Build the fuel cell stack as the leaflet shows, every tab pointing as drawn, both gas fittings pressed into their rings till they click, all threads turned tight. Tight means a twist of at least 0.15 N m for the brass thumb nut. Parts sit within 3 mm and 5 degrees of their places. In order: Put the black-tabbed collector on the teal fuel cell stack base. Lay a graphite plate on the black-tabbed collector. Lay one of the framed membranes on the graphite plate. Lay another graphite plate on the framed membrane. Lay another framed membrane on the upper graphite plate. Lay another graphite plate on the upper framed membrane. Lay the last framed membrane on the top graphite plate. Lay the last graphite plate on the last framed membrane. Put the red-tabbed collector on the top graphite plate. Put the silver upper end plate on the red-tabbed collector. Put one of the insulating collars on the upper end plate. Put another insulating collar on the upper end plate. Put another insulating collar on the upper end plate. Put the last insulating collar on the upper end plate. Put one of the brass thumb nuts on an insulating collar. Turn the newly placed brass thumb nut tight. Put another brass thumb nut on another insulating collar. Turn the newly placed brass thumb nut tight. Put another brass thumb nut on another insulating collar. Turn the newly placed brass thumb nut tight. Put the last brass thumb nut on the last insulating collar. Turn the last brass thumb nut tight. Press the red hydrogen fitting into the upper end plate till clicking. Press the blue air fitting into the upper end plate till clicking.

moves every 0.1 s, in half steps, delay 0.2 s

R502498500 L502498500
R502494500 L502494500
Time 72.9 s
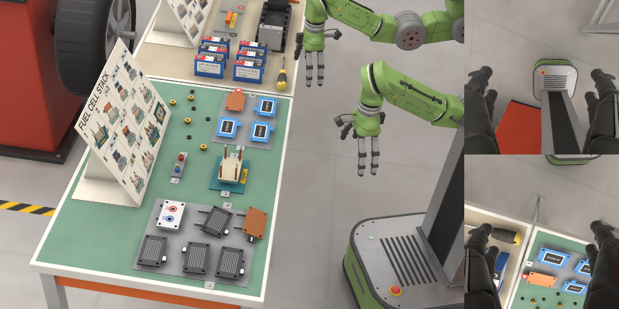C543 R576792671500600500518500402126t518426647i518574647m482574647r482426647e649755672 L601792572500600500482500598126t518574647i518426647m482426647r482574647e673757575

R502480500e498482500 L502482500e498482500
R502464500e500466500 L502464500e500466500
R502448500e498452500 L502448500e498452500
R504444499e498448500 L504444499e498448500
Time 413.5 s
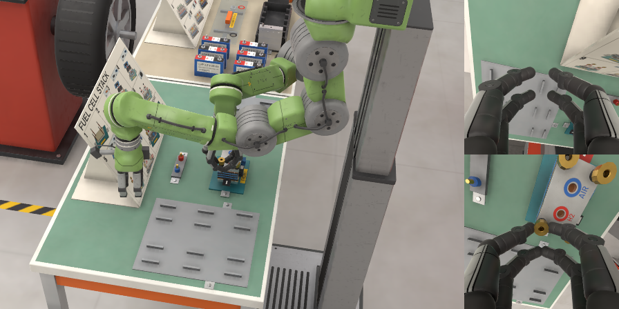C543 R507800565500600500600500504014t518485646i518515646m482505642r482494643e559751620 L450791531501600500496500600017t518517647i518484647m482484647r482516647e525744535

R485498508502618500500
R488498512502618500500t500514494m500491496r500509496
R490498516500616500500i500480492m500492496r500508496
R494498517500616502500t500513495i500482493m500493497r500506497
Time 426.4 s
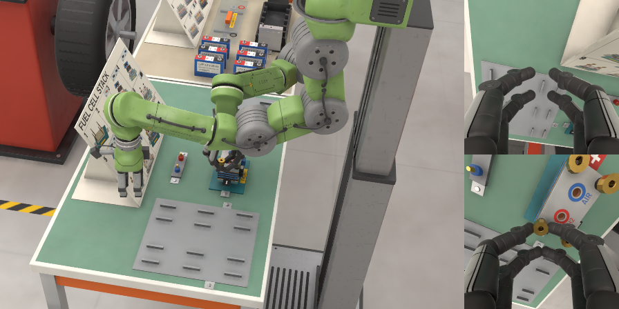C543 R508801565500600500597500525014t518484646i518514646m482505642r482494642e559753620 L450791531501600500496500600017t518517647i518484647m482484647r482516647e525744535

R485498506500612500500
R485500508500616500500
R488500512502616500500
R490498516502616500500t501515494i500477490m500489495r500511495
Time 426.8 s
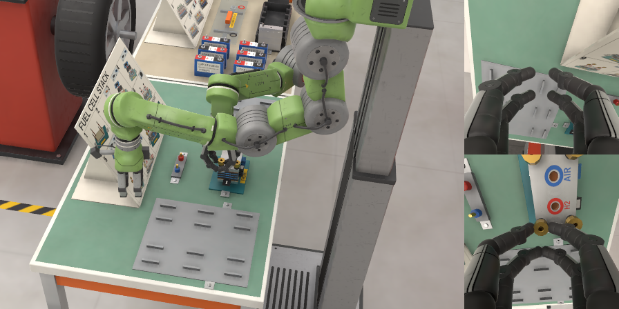C543 R505801565500600500590499456014t518485646i518515646m482506642r482495642e557756619 L450791531501600500496500600017t518517647i518484647m482484647r482516647e525744535

R492498517500616500500
R497498519500616500500
R501500520500616500500
R505500520500618500500t500514494i500479491m500490496r500510496
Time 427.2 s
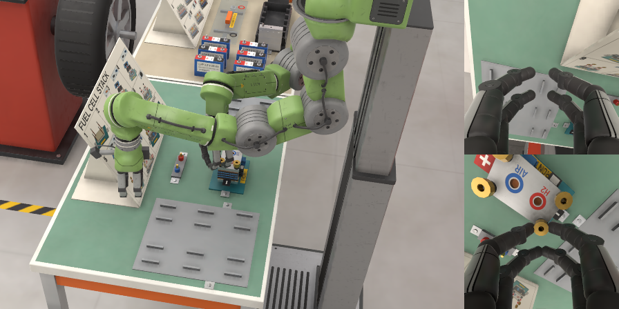C543 R502801568500600500529500404014t518485646i518515646m482506643r482495643e557758620 L450791531501600500496500600017t518517647i518484647m482484647r482516647e525744535

R509500519500616500500i500480491m500491496r500509496
R512500516502616500500
R514498516502616500500t501513495i500481492m500492496r500508496
R516500514500612500500
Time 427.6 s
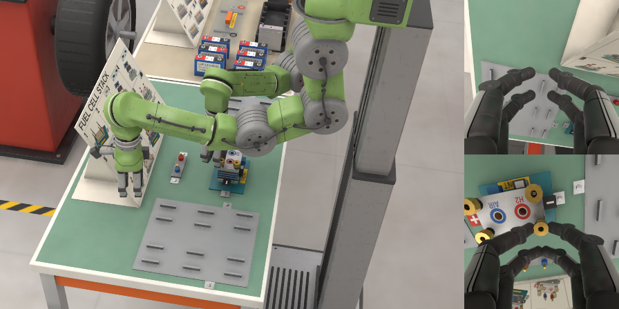C543 R503801572500600499450499413014t517485646i518515646m482506643r482494643e558761621 L450791531501600500496500600017t518517647i518484647m482484647r482516647e525744535

R514500510500594500500t501512495i500482492r500507496
R511500507500566500500t501509497i500486495m500495498r500505498
R504498501500514500500t500503499i500495499m500498499r500502499
R497498496500466500500t500499500i500501500m500501500r500499500
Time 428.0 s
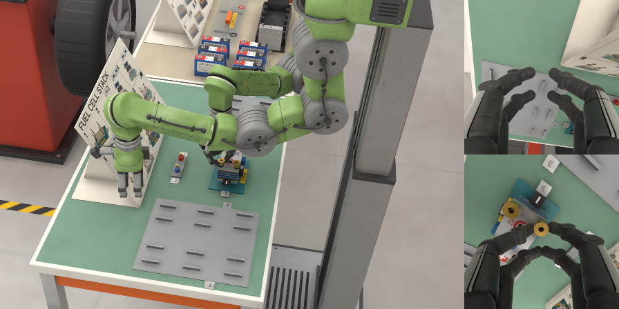C543 R505801574500600500404500471014t517485647i518515647m482506643r482494643e560763623 L450791531501600500496500600017t518517647i518484647m482484647r482516647e525744535

R493494493500422500500i500501500m500501500 L502498500
R488490489500396500500t500499500i500502500m500502500r500498500
R490486487500382500500t500498500i500502500m500502500r500498500
R492484487500380500500t500497499i500503499m500503500r500497500
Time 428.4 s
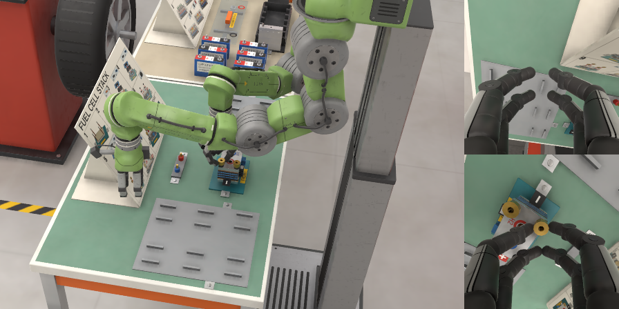C543 R504800573500600500426500433019t517483647i518517647m482508643r482492643e558762622 L450791531501600500496500600017t518517647i518484647m482484647r482516647e525744535

R496486484500382500500i500502499
R500486482498382500500t501504500i500496500m500503503r500496503
R504492483498380500500t501504500r500498503
R506496485500380500500t501504500i500495500
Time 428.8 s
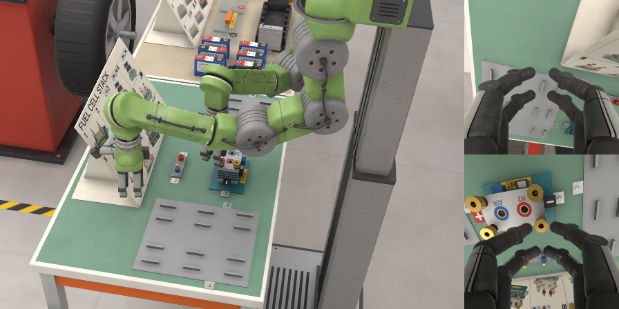C543 R502797569501600500501500400022t518481646i518519646m482511644r482489644e556758619 L450791531501600500496500600017t518517647i518484647m482484647r482516647e525744535

R510498486500380500500t500501500i500498500r500499501
R514498488500382500500t500505499i500493498m500494498r500506498
R519498489498382500500t500501500i500498500m500500501r500500501
R519500493498382500500t500502499i500495498m500496498r500504498
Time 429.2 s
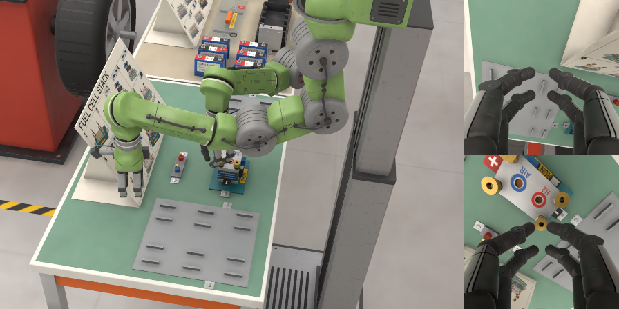C543 R503797566501600501568500427014t518485646i518514647m482512646r482488646e556754618 L450791531501600500496500600017t518517647i518484647m482484647r482516647e525744535

R520500497498380500500t500507497i500489495m500490495r500510495
R520500501500384500500t500500501i500499500m500500499r500501500
R517498504500406500500t500502499i500496499m500497499r500504499
R513498504498430500500t500497502i500507503m500506503r500495503
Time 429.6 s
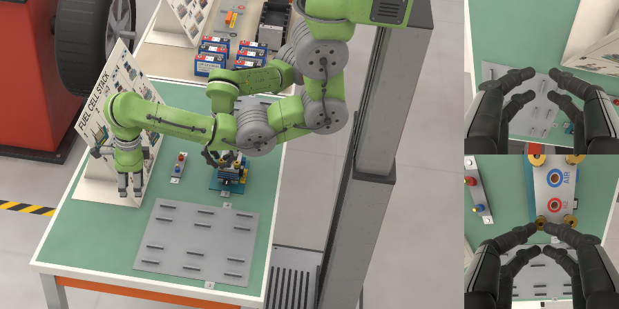C543 R507797565500600500599500512000t518490645i518506644m482507644r482493644e558752620 L450791531501600500496500600017t518517647i518484647m482484647r482516647e525744535

R508498503498462500500t500499501r500495502
hold
hold
R502500502500500500500
